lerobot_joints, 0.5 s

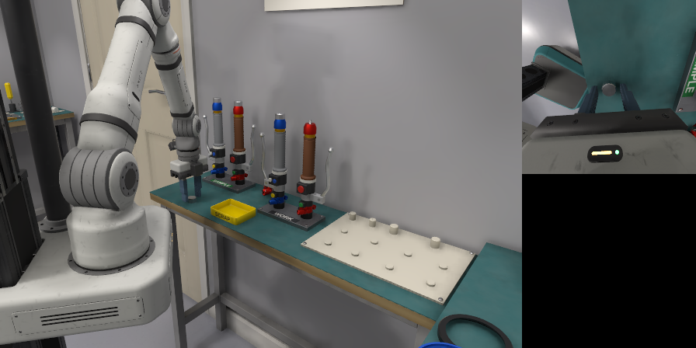R joints -68 33 121 0 26 -59, 225 411 16, 0 -1 -100, 80 60 -1, 41. Torso joints 419. Camera 223 -719 499, 18 92 -35, 98 -20 0
{"j1.pos": -68.1, "j2.pos": 33.2, "j3.pos": 121.3, "j4.pos": 0.2, "j5.pos": 25.8, "j6.pos": -59.2, "grip.pos": 37, "t1.pos": 419.3}

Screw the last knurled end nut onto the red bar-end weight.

{"j1.pos": -68.0, "j2.pos": 34.1, "j3.pos": 121.4, "j4.pos": 0.2, "j5.pos": 24.7, "j6.pos": -59.3, "grip.pos": 15, "t1.pos": 419.3}
